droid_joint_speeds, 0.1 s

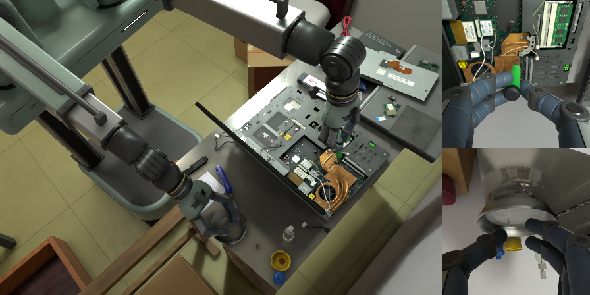R joints -3 69 73 9 -24 -103, 681 -124 36, 70 10 -71, -15 99 -1, 20, tips 0 -19 146, 12 18 147, -12 18 147. L joints 0 89 273 0 -77 -104, 795 175 140, 21 1 -98, 23 97 6, 6, tips 0 11 145, 12 -12 146, -12 -13 146. Torso joints 636. Camera 864 -259 828, -36 32 -87, 78 62 -10

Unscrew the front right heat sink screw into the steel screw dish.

[0.00, 0.00, 0.000, 0.00, 0.00, 0.00, 0.84, 0.000, 0.000, 0.000, 0.000, 0.000, 0.000, 0.000, 0.000, 0.000, -0.01, 0.00, -0.014, -0.02, 0.01, -2.19, 1.00, 0.000, 0.000, 0.000, 0.000, 0.000, 0.000, 0.000, 0.000, 0.000, 0.000]
